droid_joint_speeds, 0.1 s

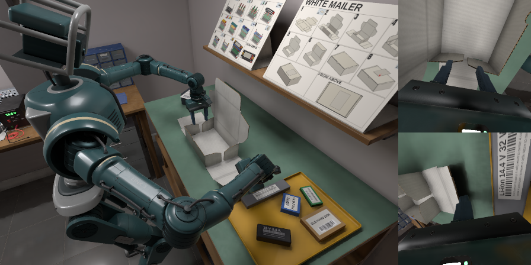R joints 65 57 -78 81 107 -69 16, 497 -276 30, 1 50 -87, 0 -87 -50, 0. L joints 86 30 -94 89 87 -83 -31, 498 114 83, 1 -1 -100, -100 0 -1, 56. Torso joints 367. Base. Camera 177 -742 703, 27 75 -61, 92 -39 -8

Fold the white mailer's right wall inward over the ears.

[0.26, -0.02, 0.09, 0.33, -0.07, -0.20, 0.49, 1.00, 0.00, 0.00, 0.00, 0.00, 0.00, 0.00, 0.00, 0.49, 0.000, 0.000, 0.000, 0.00]
